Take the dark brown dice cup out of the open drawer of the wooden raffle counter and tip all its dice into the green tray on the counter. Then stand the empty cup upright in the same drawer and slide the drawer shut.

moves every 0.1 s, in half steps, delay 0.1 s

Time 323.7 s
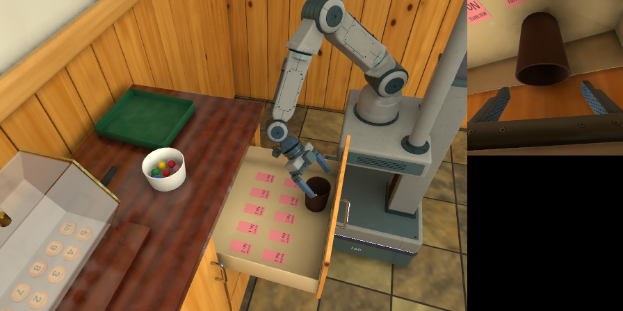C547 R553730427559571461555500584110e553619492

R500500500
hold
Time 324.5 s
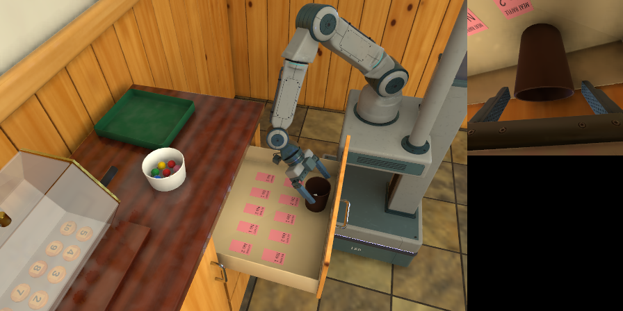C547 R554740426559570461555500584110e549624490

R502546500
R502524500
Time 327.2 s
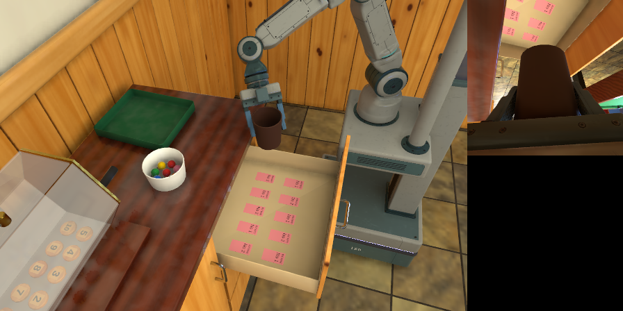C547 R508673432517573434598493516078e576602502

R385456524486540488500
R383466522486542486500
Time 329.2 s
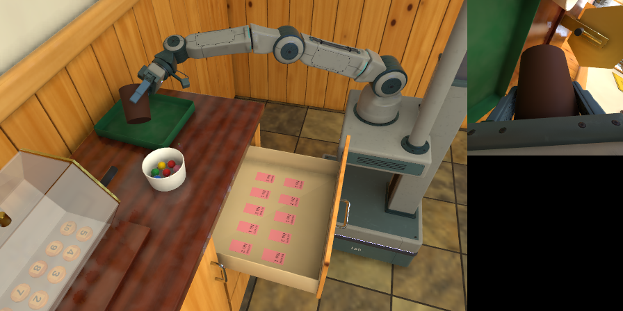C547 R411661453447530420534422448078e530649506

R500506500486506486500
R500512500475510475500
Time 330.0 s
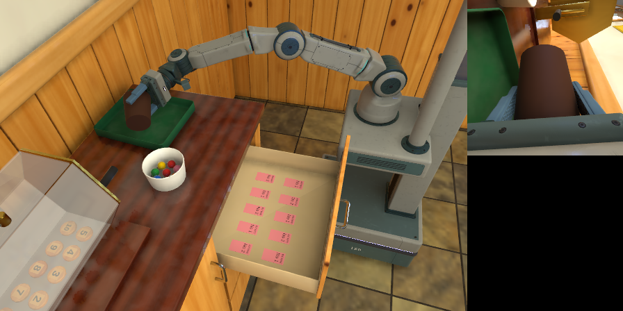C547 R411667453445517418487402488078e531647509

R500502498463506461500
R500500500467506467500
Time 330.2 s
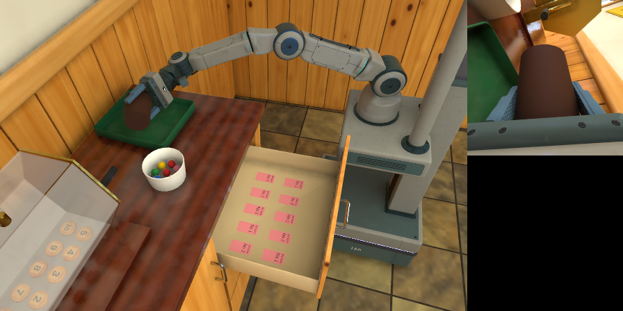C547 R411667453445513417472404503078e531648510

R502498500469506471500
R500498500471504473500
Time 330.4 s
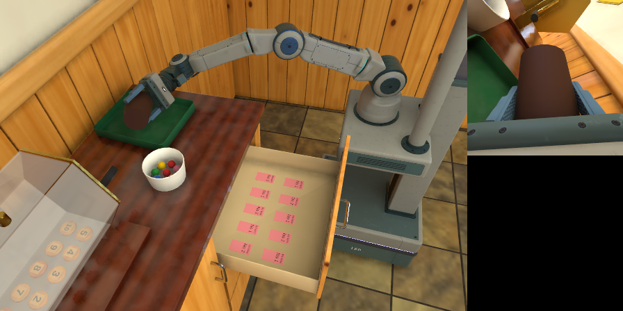C547 R411667453445510417461409515078e530648511

R500496500475502475500
R500496500477502477500
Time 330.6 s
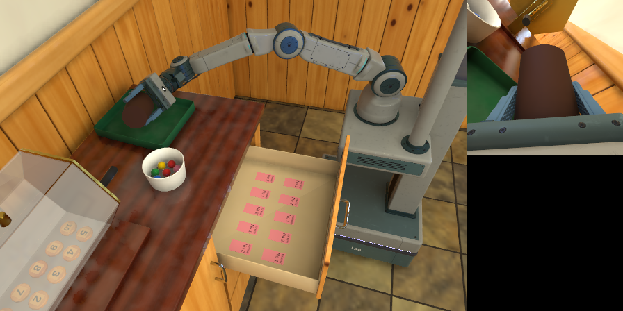C547 R411667453444507417452416525078e530648511

R502498500477502477500
R500498500477500477500
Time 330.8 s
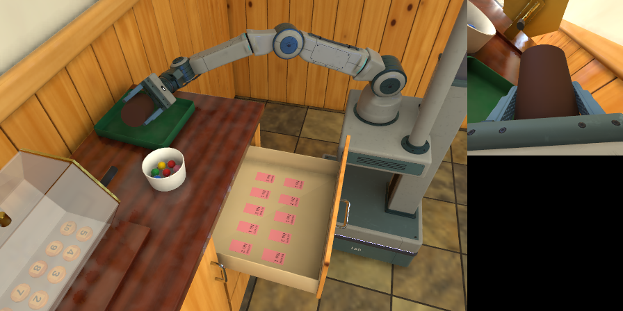C547 R411667453444505417445423532078e530649512

R500498502477500477500
R500498502477500479500
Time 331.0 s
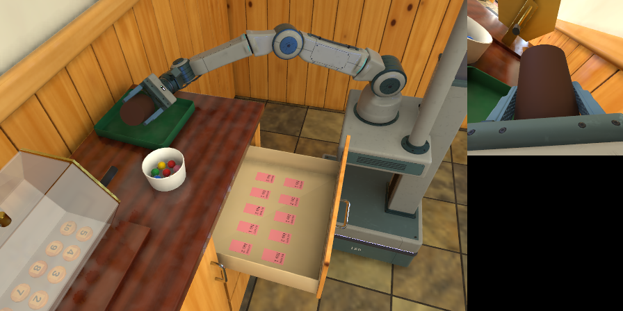C547 R411667453445503417439431538078e530649512

R502496500477500479500
R500498498477500479500
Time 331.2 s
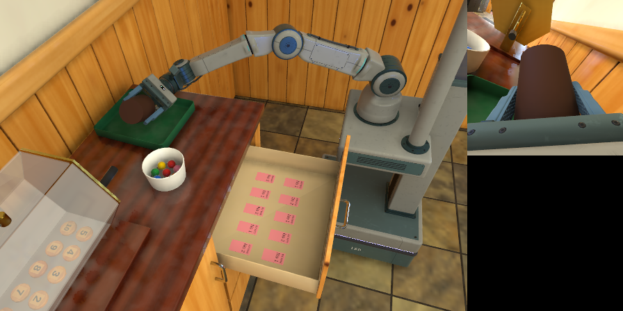C547 R411667453445500417434439544078e530650513

R500498500479500481500
R500498502485500484500
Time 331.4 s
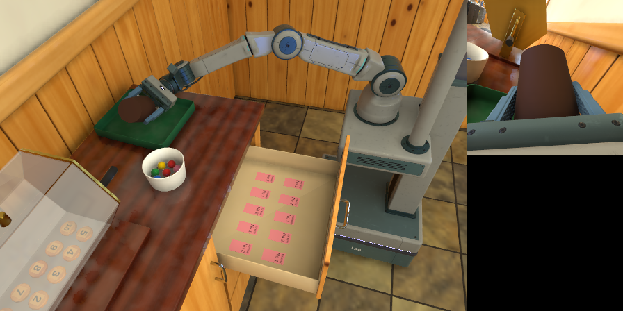C547 R411666453445498417429449549078e530650513

hold
hold
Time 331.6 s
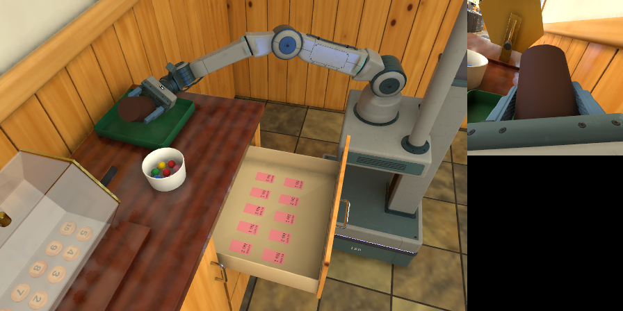C547 R411666453444497417427455551078e529651514

hold
R520496495508496508500
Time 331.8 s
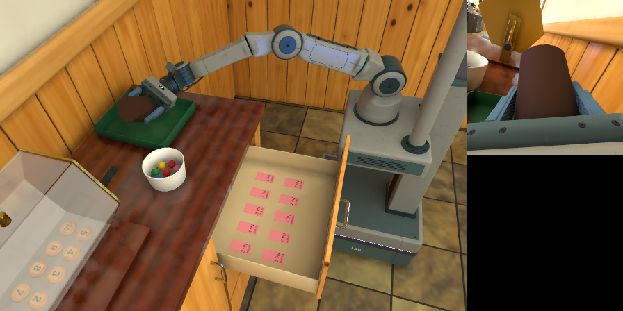C547 R411666453444497417427455551078e529651514

R542494491519490515500
R564486486529482523500e530442497
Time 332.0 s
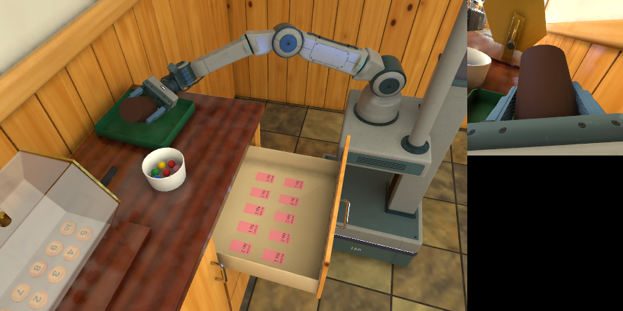C547 R415666452447499415428448546078e531646515

R579488481537476529500
R595488475541472537500
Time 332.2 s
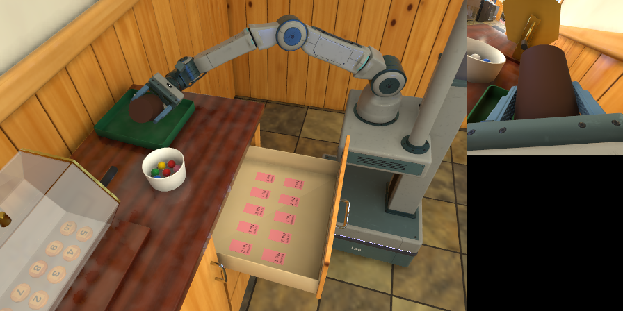C547 R421665451452503412430439536078e533643514

R601490477541468541500
R603492477541464543500
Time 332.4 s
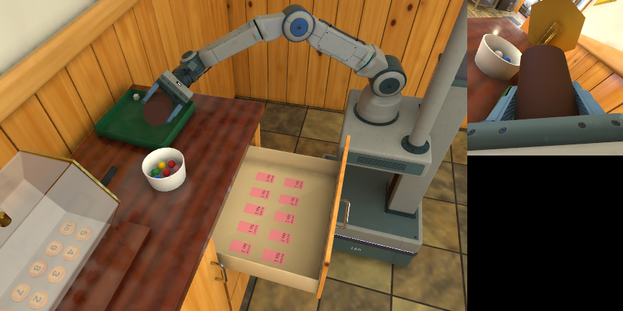C547 R431664448460511409437425519078e538635514

R605496476540462545500
R607498476536462547500
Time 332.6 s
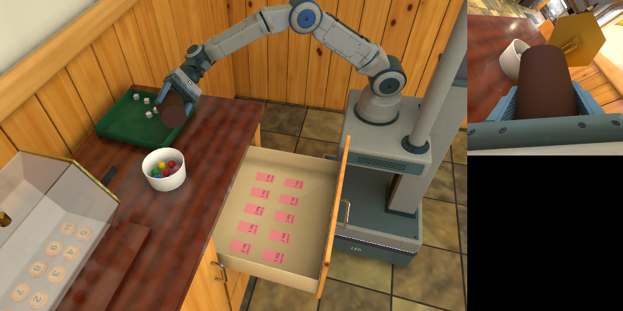C547 R442663445470519407449414499078e542628513

R607502476532460547500
R605506476530456547500
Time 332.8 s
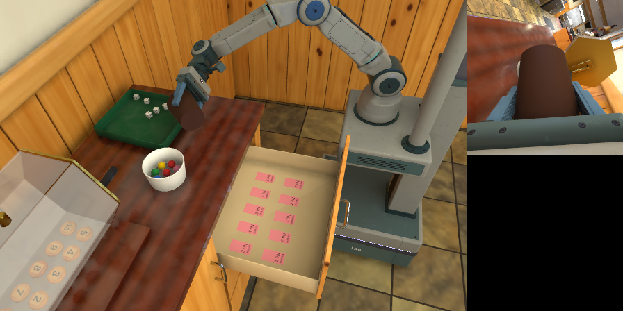C547 R453663443479526406466408482078e548622513

R605510476528454547500
R605512478526454547500
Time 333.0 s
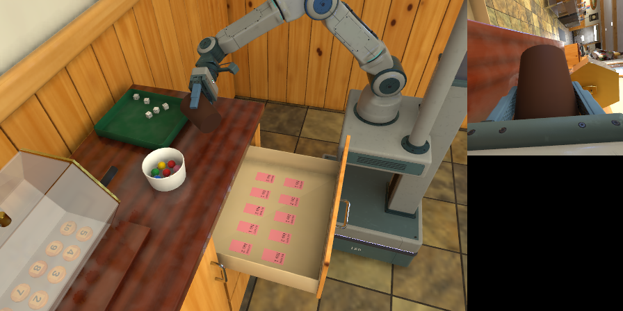C547 R464664440488533406486406468078e553617512

R605516478522452549500
R603520479520450549500
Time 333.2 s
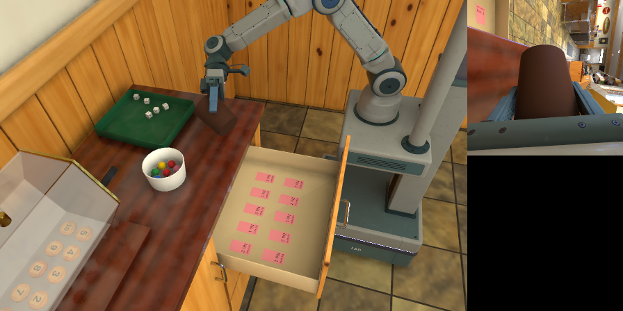C547 R476665438497540409509409460078e557613511

R601526481518448547500
R599530483516448548500e535478483
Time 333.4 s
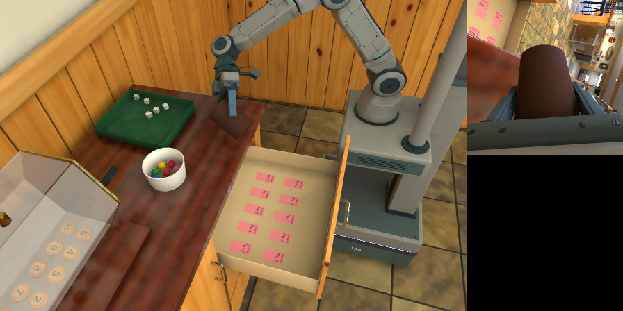C547 R487668436506547412533416457078e562610510

R595536483514446546500e533480483
R591542483512446546500e528484485
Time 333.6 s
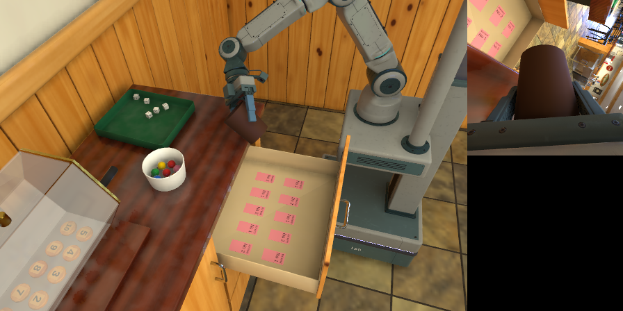C547 R497671434513553416555425462078e566607509

R590548485507444544500
R586556487505442544500
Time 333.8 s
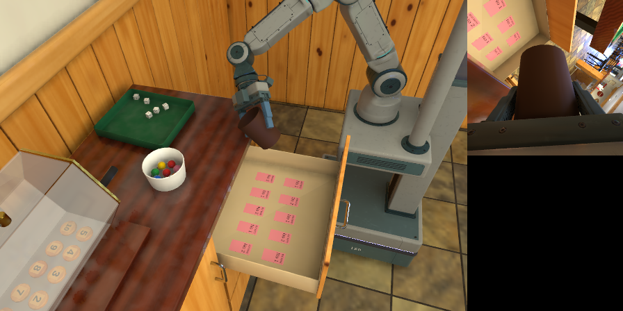C547 R507676432521559422573438472078e569605507

R584564487505442542500
R582570489503440540500
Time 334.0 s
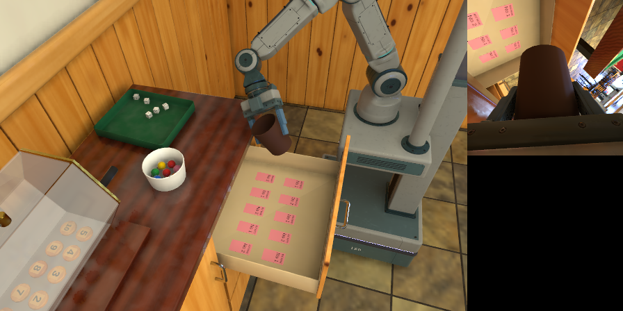C547 R516682430527564428586451489078e571604506

R580576491501438540500
R576586491499438538500
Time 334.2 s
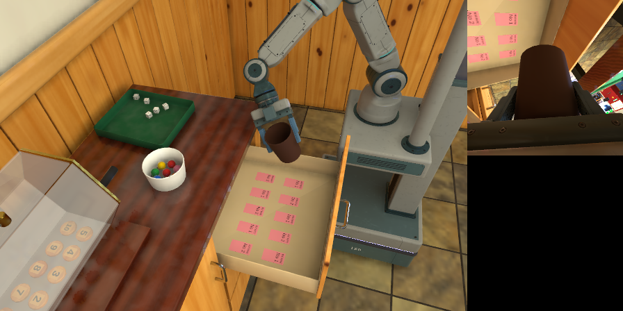C547 R525690429532569435593464509078e572604505

R574596492497438534500
R570602494495440528500
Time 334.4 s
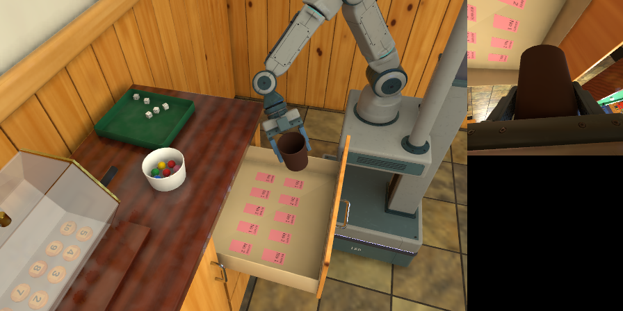C547 R533700428537573443593478530078e571605504

R564606494493442524500
R556610496489446516500
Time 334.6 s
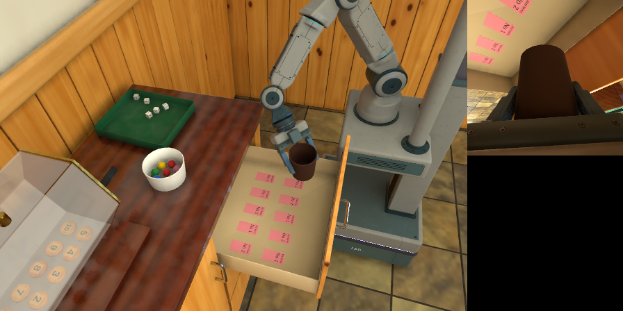C547 R540711427541576450585488551078e567607502

R550610496488452508500e425560477
R544606499486458500500e423572477
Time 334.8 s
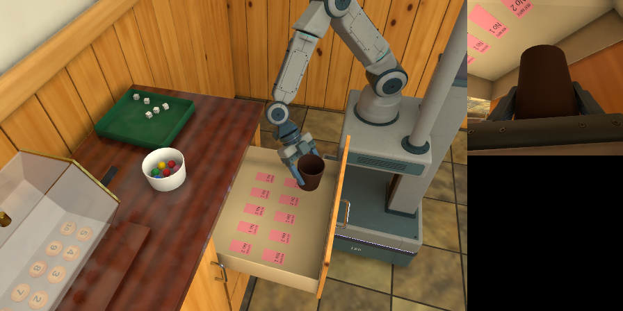C547 R546723427547576455574494567078e559612501

R538598499488466496500
R524580499490476496500
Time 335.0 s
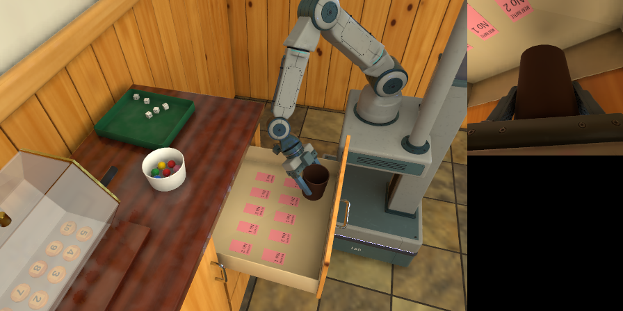C547 R551735426554573458563498578078e551620498

R514558500494486498500
R508542500498494498500
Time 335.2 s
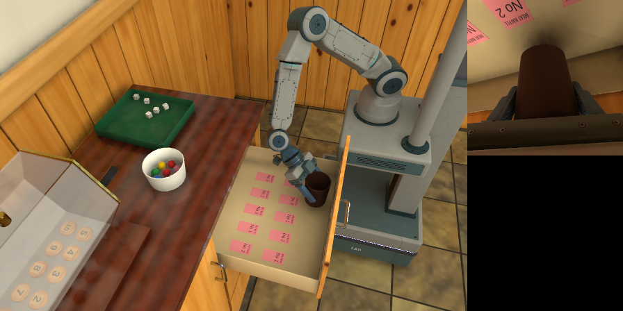C547 R553743426558571460557500582078e544628497

R504530500500498498500
R500514500500498500500
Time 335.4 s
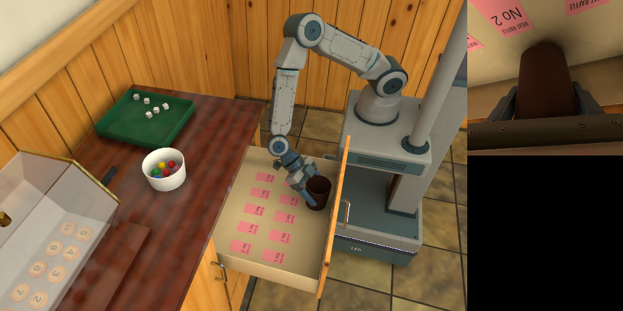C547 R554747426559571461556500583078e541632496

hold
R500500502
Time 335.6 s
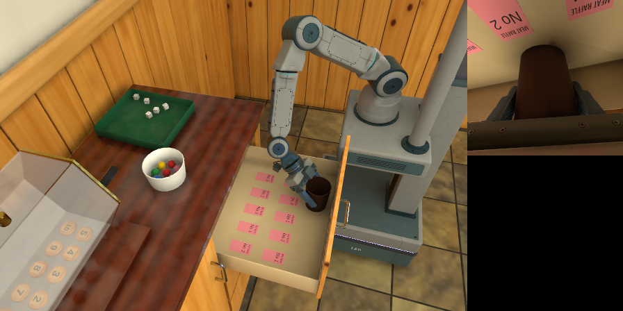C547 R554748426559571461555500584078e540634495

hold
R500500500500500500532
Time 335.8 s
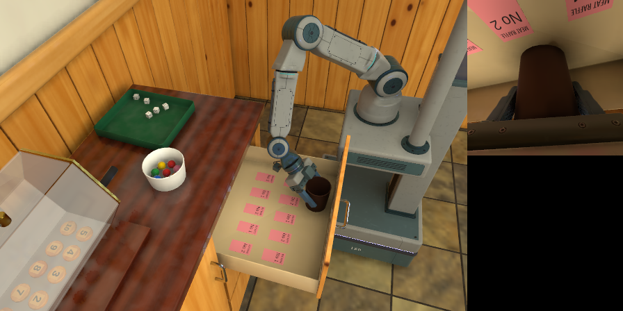C547 R554748426559571461555500584078e540634495

hold
hold
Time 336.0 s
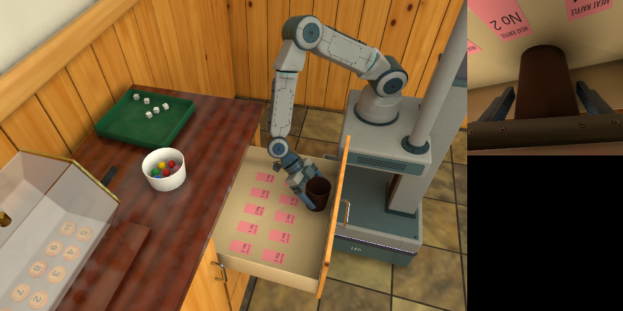C547 R554748426559571461555500584108e540634495

hold
R500496500
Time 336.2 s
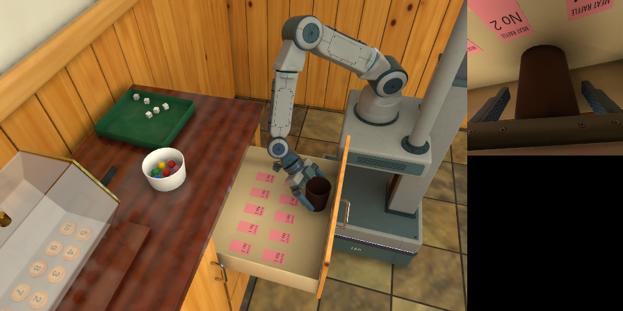C547 R554748426559571461555500584110e540634495

R500478500
R498454502
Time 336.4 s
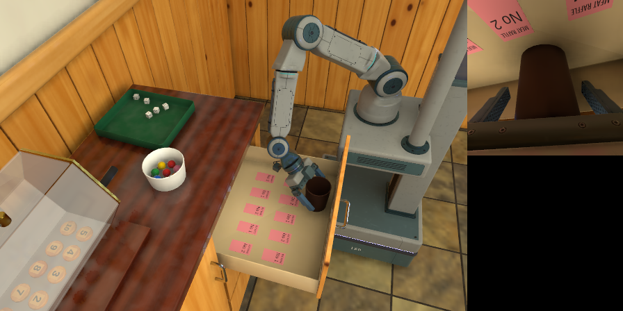C547 R554747426559571461555500584110e540634495

R498428502500500502500
R498410502e554434510
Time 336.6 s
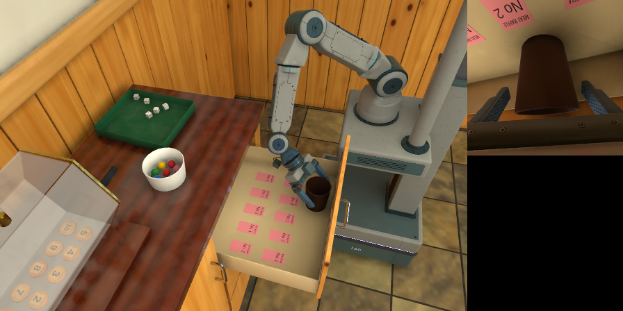C547 R553741426559571461555500584110e542630496

R498396502502498506500
R498386502502494508500
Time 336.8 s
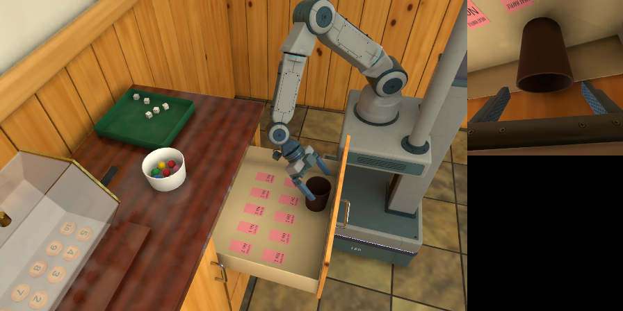C547 R553731427558572462555500584110e548623498

R500380502504494510500
R504378500506494514500
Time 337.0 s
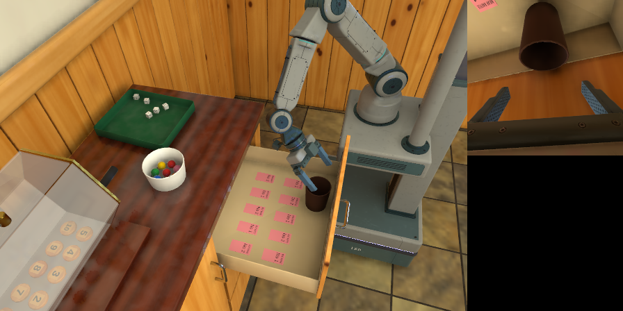C547 R553718427556574464553501585110e556615499

R512380496509492520500
R522388493513490524500
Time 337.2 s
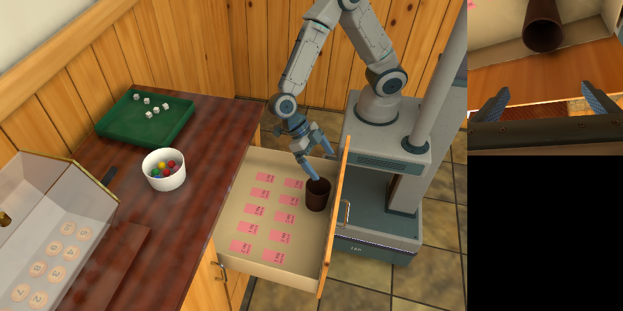C547 R553705427552579467551502586110e566608500

R536414489519490531500
R547446482523490539500
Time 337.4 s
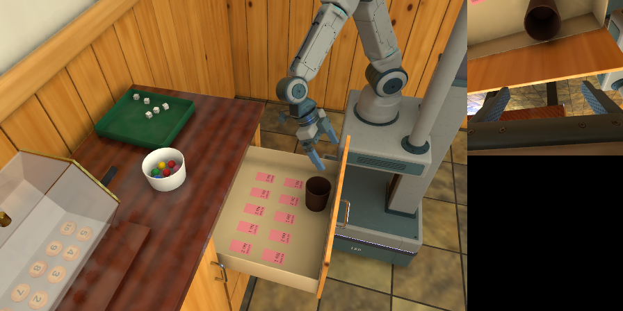C547 R556694426545585473548502588110e578601500

R555478478523490543500
R555504480523490543500
